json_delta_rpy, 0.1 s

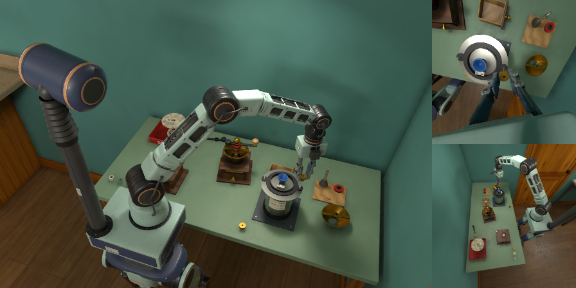R 379 -479 257, 0 1 -100, 49 -87 0, 24. Base. Camera -604 -461 1274, 69 24 -68, 33 -94 1

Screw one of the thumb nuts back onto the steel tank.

{"arm": {"position": {"x": 0.0, "y": 0.0, "z": -2.2}, "grip": 0.13}}
